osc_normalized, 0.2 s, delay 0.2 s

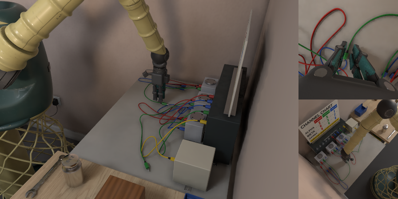R 716 -127 46, 0 0 -100, 62 78 0, 20. Base. Camera 401 -1113 709, 21 81 -55, 97 -26 0

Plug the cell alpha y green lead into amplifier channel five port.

[0.028, -0.026, -0.032, 0.000, 0.000, 0.000, 0.65, 0.000, 0.000, 0.000]
